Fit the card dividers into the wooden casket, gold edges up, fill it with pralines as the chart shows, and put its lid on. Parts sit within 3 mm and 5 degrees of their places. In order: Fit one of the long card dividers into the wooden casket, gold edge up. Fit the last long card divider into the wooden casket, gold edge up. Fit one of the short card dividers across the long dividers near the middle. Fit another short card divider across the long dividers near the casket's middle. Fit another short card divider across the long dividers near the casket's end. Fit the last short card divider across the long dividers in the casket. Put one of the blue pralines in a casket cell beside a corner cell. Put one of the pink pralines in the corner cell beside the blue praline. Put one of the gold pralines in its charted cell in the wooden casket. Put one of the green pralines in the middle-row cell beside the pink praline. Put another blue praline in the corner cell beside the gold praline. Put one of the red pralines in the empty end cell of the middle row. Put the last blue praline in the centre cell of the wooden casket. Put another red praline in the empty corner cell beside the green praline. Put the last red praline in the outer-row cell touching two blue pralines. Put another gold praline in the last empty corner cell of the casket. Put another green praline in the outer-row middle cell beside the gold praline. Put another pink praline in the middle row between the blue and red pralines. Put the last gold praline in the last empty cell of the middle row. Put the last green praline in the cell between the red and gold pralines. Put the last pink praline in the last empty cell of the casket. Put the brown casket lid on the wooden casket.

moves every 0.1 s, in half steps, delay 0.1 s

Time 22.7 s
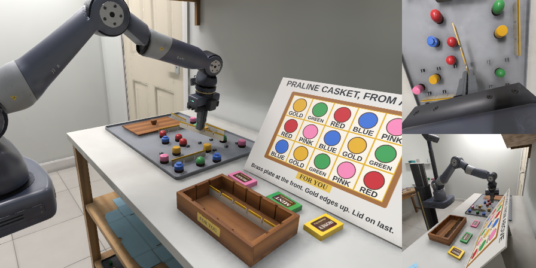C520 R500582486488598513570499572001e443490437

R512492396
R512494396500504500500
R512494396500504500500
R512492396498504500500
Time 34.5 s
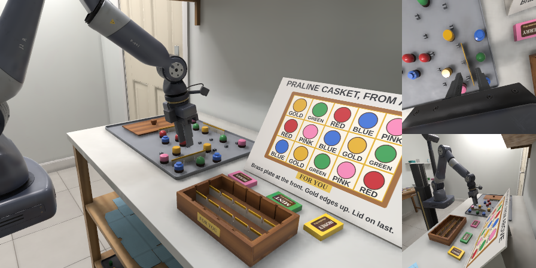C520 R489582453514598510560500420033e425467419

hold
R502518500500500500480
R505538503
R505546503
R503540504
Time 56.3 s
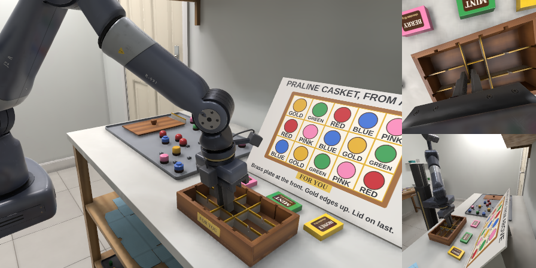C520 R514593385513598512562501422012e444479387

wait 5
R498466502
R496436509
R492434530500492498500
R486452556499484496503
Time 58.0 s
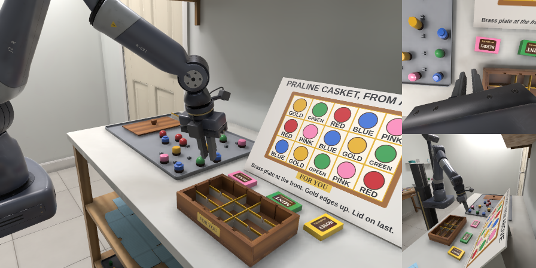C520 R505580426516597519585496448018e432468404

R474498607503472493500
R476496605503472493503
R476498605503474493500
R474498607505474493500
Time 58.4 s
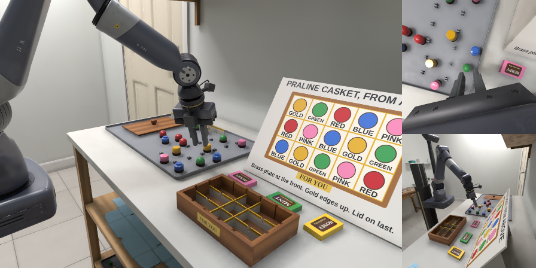C520 R500580449516596524594493466021e430468413

R474498605505472493500
R476498605503472495503
R476498605503474495500
R474496605505474493500
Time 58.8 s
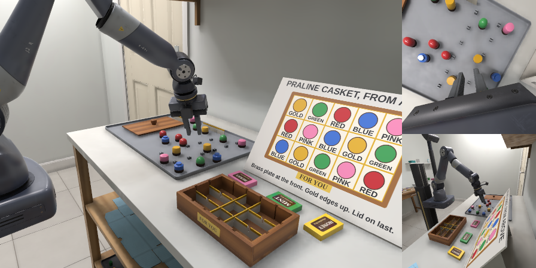C520 R495580472515594529598489486024e429470423

R473496603505472493500
R474498605503472493500
R476498605503474493500
R475496603503474493504
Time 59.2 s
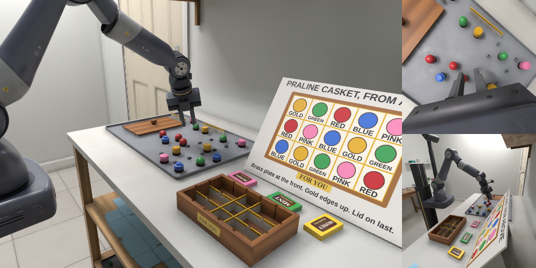C520 R489579495513593534599484506024e428474433

R474496605505472493500
R473498603505472495505
R473498601503474495500
R473498603503474493500
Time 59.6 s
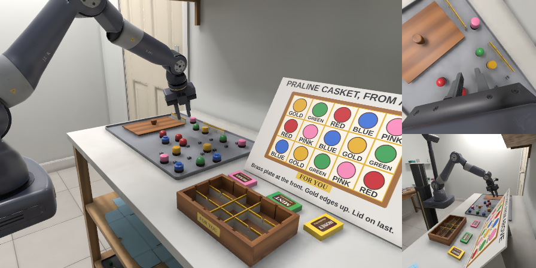C520 R484579518510592538594479526029e427481444

R473496603505474493500
R475496601505474493503
R476496596503472493500
R477500590503472493500
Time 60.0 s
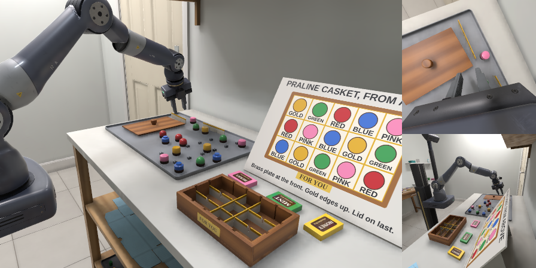C520 R478579541506591542586474543032e427491456

R484514572503482495500
R491526551
R497518525502498500500
hold
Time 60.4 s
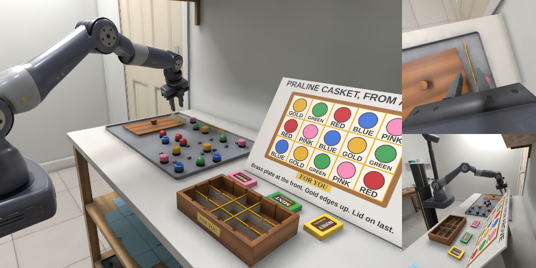C520 R474582558503590543579471555032e427505465

hold
hold
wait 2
R502498498
R501498496
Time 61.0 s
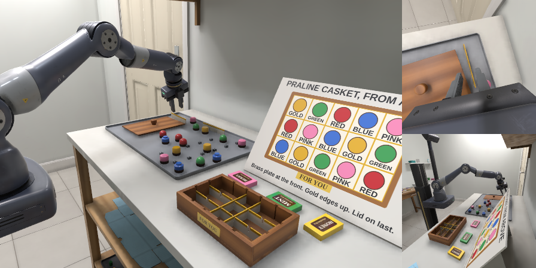C520 R474583559503590544578471555032e427506465

R501498496
hold
hold
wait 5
R500514508500502500481
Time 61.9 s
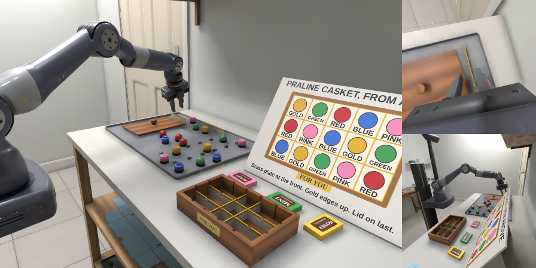C520 R475583558503590544578471555032e427506465

R501532518
R502540520
R501532516
R500526512
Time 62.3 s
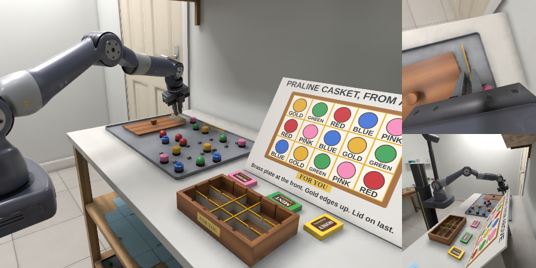C520 R475590562503590543579471554013e428513468

R500522510
R501512504
R500502500
hold
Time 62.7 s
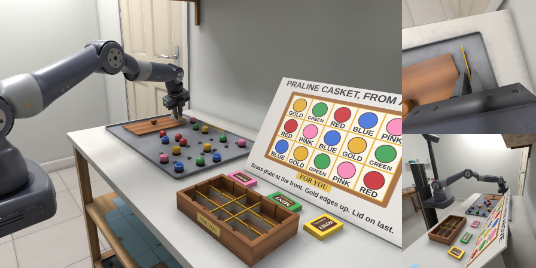C520 R475594564503590543579471554013e429519470

R500498498502502500487
hold
R500498498500500500500
hold
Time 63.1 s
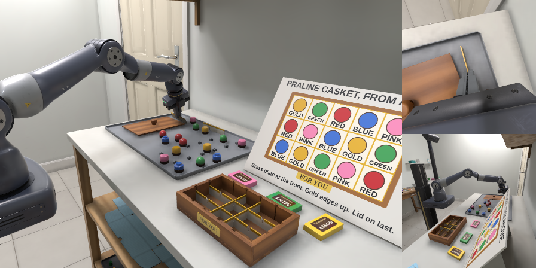C520 R475594564504590544579471553001e428518470

hold
hold
R502466491
R504438481
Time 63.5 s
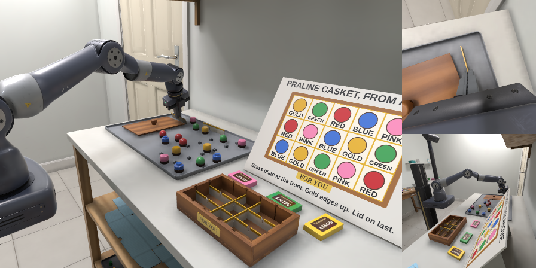C520 R475594564503590544579471554001e428518470

R512442455500508502500
R519466429501518504500
R525482410501522506500
R527490399501522506500
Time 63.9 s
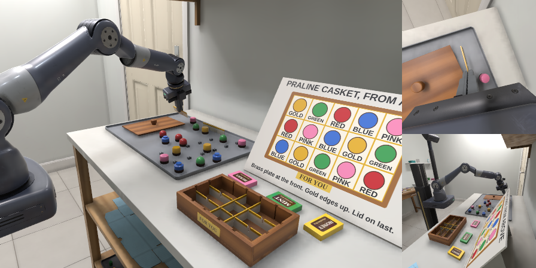C520 R478583553506590544584472546001e428504464

R528494395499522504500
R528494395499522504500
R528496395501522506500
R529496397501522506500
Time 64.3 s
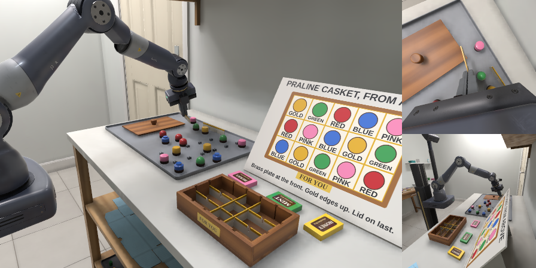C520 R485582530510590543592475531001e429489452

R529494397499522504500
R529494397499522504500
R526494395501524506500
R526496395501524506500
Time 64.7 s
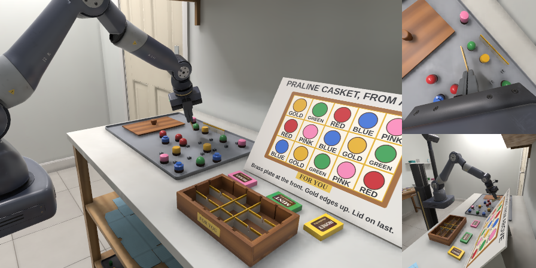C520 R491581508514590542597479515001e430480440

R528496393499522504500
R528496395499522504500
R528494395501522506500
R528494395501524506500
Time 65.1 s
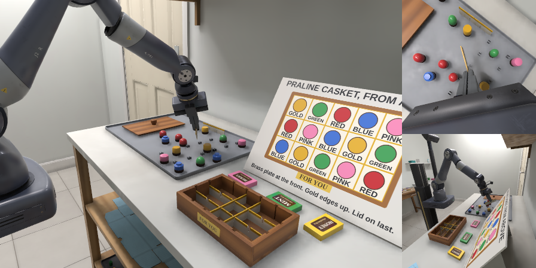C520 R497581485517590539598482497001e431475429

R527496397499522504500
R527496397499522504500
R526496395499522506500
R528494395501524506500
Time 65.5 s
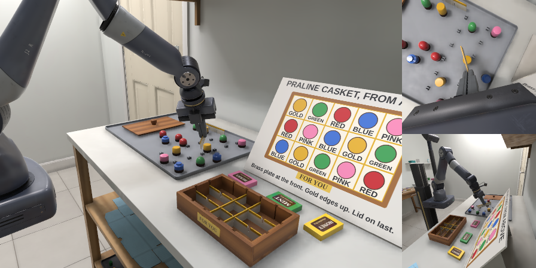C520 R503580462520591537597486481001e432471418

R526496395501524504500
R528496393499522504500
R526496395499522504500
R528496395501524504500
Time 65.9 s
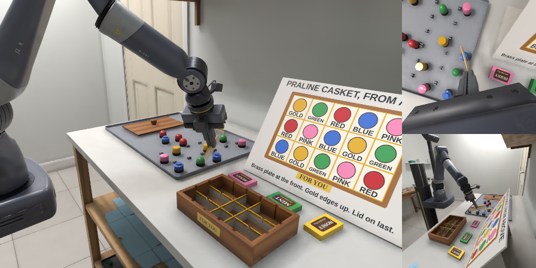C520 R510579439522592533593490464001e433470408

R527494397501522504500
R527494397499522506500
R526496395499524506500
R526496395499524504500
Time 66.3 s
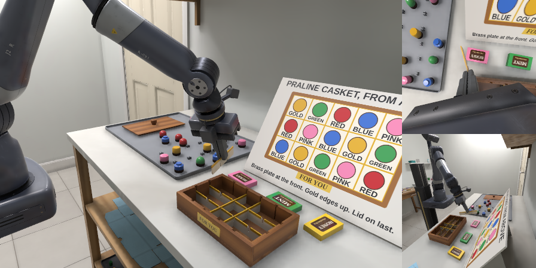C520 R516578417524592530585494448001e435470399

R526496395501522504500
R524496395501522504500
R525496397499522504500
R526496395499524506500
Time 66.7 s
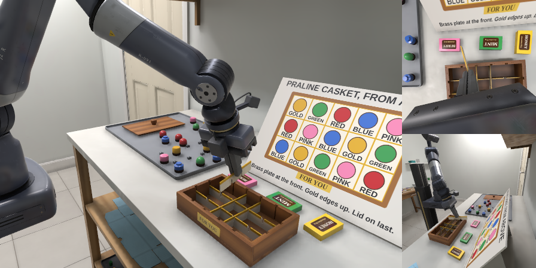C520 R522577394526593526575497434001e438473389

R527496399501524506500
R522500406501522504500
R515514432498516502500
R510526459
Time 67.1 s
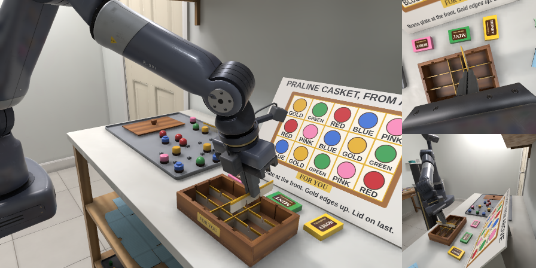C520 R527577373526594522564501423001e442478380

R504522481500504500500
R501506494500502500500
R498498500
hold
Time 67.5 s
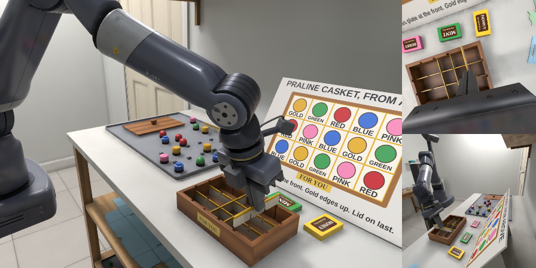C520 R528581369526594521562501421001e444481377

hold
hold
R498500502
R497500505
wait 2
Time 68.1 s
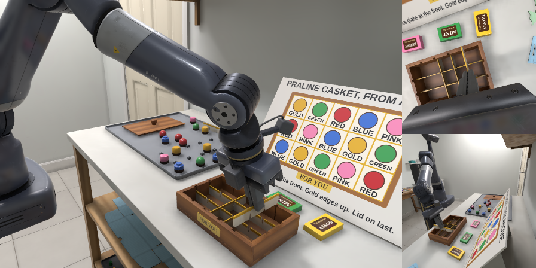C520 R528581370526594521562501421001e444481377

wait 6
R500506502
R502512502
R502512502
R500508500
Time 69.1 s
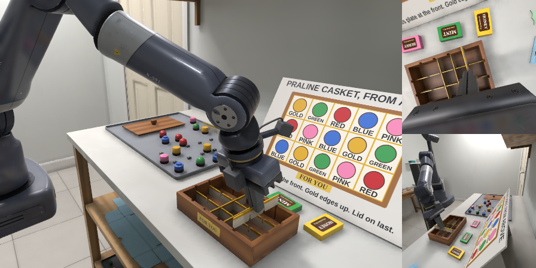C520 R528583370526594521562501421001e445482377

R498508500
R498510500
R498510502
hold
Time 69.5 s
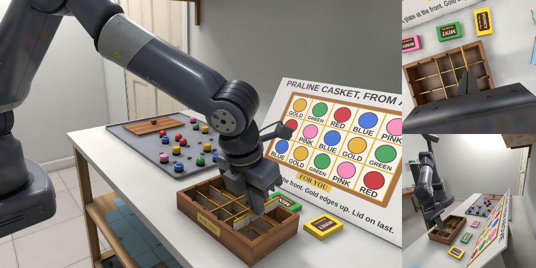C520 R529584370527594522562500421001e445482377

R498508502
hold
hold
R498508500
R496508501
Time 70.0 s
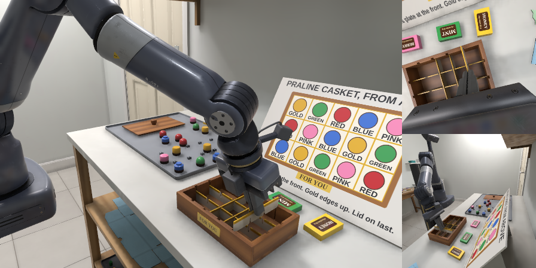C520 R528584370527594522562500421001e445482377

hold
R498500500
hold
hold
hold
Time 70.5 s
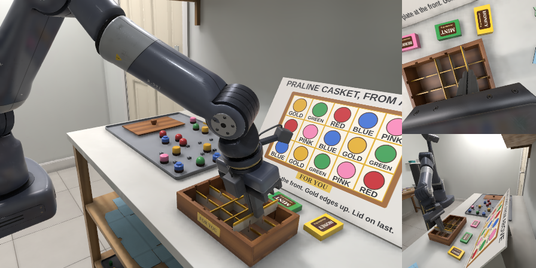C520 R528585370526594521562501421001e446483377

R498502500
R498506500
R498508500
R498508500
R498510500
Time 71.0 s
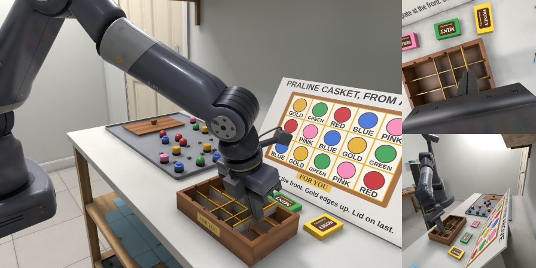C520 R528587370526594521562501421001e446483377

R498510500
R498508500
R498508500
R498510500
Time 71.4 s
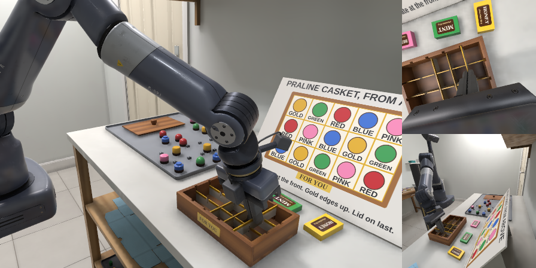C520 R528589370526594521562500421001e447484377

R498510502
R498510502
R498510500
R498510500
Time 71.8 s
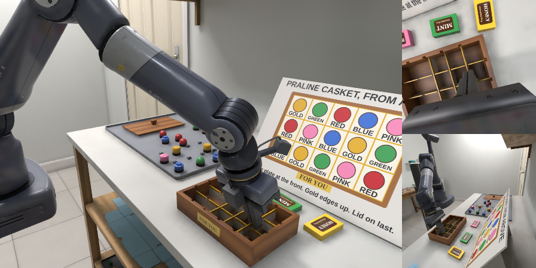C520 R528591370526594521562500421001e448485376

R498510500
hold
hold
R498508502500500500511
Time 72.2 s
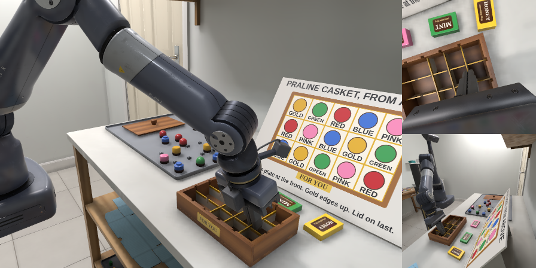C520 R528592370526594521562500421001e448486376

R498506502
hold
hold
hold
hold
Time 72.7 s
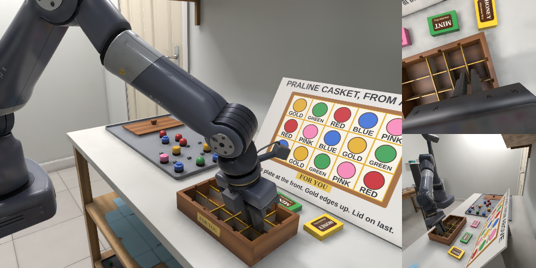C520 R528593370526594521562500421012e448486376

hold
R498464500
R497432507500498500500
R495432525500492498500
R493450550500486498503
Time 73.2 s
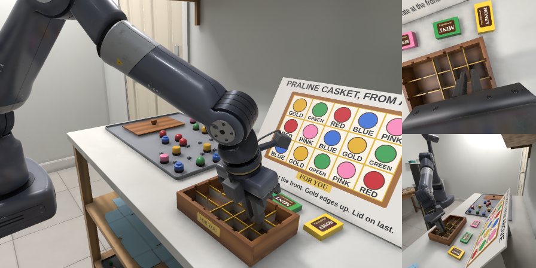C520 R528586370526594521562500422012e446483377

R493472579497478496500
R490490598495472495503
R488498608495468493500
R488498608497468493500
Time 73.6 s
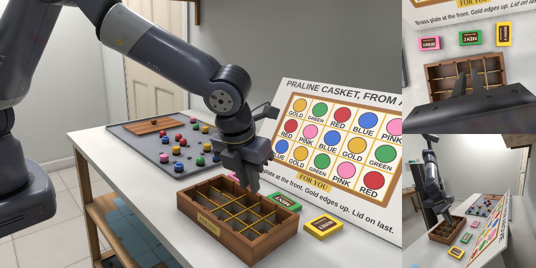C520 R527579386525594523574497432016e442477385

R488498608497468493500
R489498610495468493503
R486498609495468495500
R488498608497468494500
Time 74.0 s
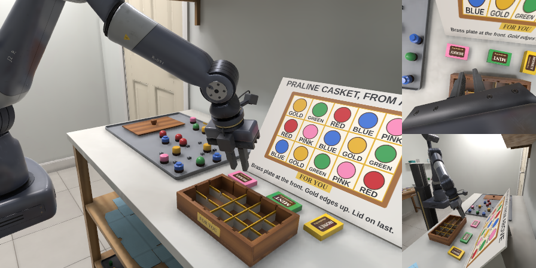C520 R524579410525593526587490453019e441475396

R488498608497468493500
R486498609497468493503
R487496611497468494500
R488496608497468494500
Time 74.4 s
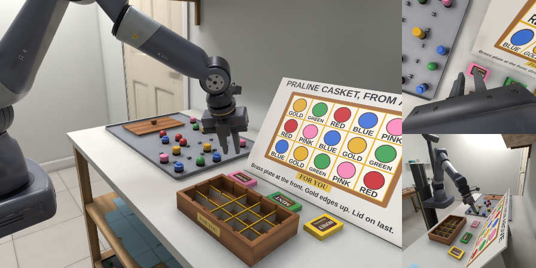C520 R522579433522593528596484475022e440475406

R488498608497468493500
R488498606497468493503
R486498607497468494500
R486498609497468494500
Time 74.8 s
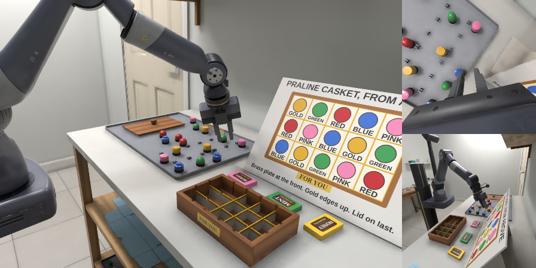C520 R519579457520593530598479500025e441478417

R488498608495470493500
R488496606495470493503
R488496606497468493500
R488498604497468493500
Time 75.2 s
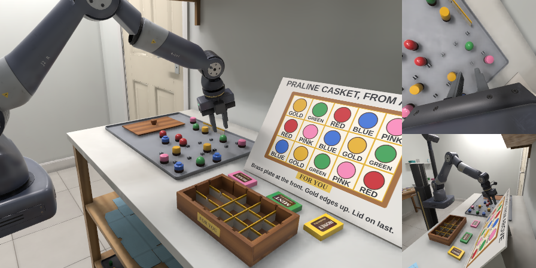C520 R517578481517594531594476524028e441483428

R486498607497468493500
R486498607497468494503
R487498602497468494500
R490500594497470493500
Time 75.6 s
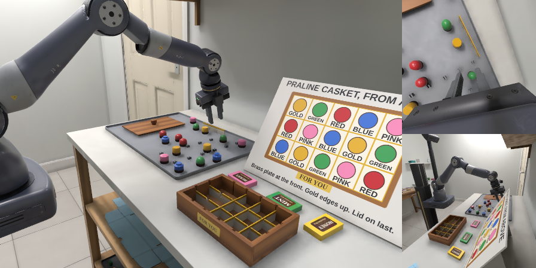C520 R514578505513594531584473547031e442492440

R494514573499480494500
R497526549500490498500
R501520524
hold
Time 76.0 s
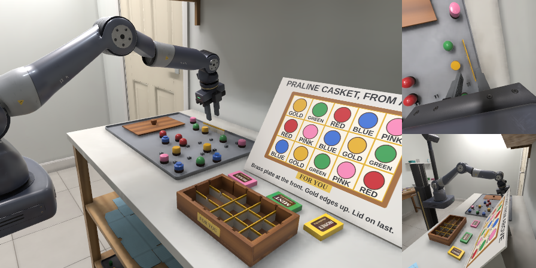C520 R513582521511594531575471560031e444505450

hold
hold
hold
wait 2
R501498496
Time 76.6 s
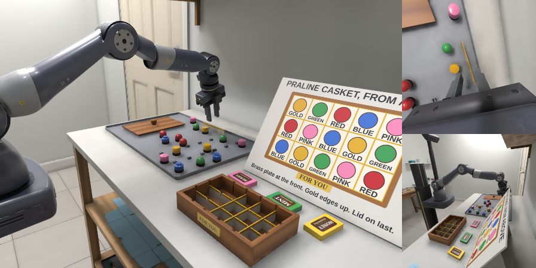C520 R513583522511594531574471560031e444506450

hold
hold
hold
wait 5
R501516506500500500482
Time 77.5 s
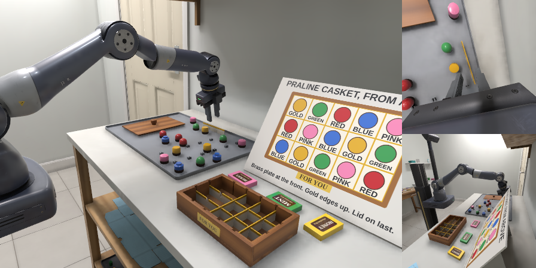C520 R513583522511594531574471560031e444506450

R503534514
R503542516
R503536514
R502530512
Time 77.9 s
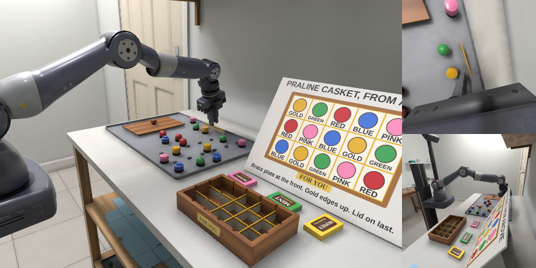C520 R514590525511594531575471560013e445512452

R502524508
R501514504
hold
hold
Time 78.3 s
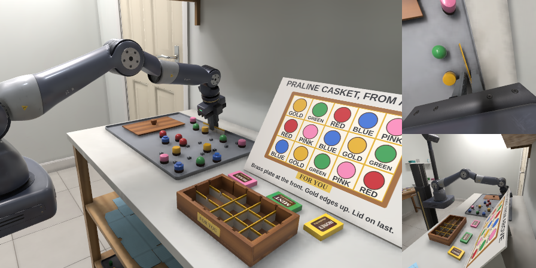C520 R514594527511594531574471560013e446517454

R500498498502500500487
hold
hold
hold
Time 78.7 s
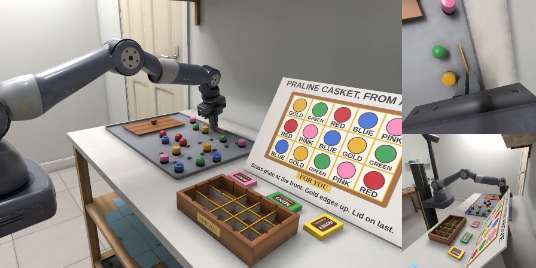C520 R515594527511594532574471560001e446517454

hold
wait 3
R498466492
R499436482
R498438460500512502500
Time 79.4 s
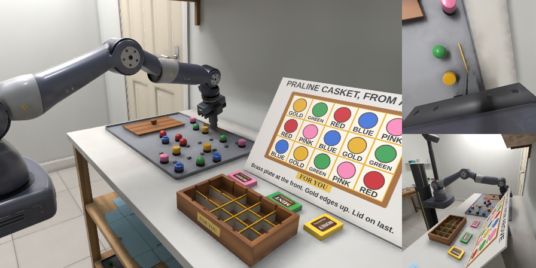C520 R514592526511594532574471560001e446515453

R496466438501524506500
R498482415502532508500
R496488397500534508500
R495492389500536508500
